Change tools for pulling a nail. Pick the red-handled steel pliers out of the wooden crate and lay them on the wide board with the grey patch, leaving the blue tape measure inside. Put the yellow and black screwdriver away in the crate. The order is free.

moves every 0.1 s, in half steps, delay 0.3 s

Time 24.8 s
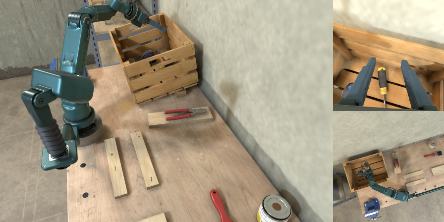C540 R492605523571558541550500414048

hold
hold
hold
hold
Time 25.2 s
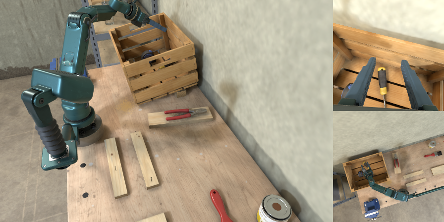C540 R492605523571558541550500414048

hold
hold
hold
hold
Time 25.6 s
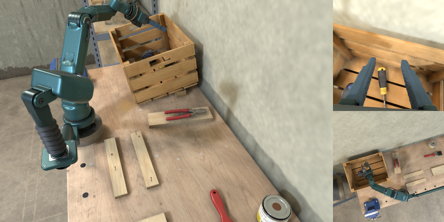C540 R492605523571558541550500414048

done
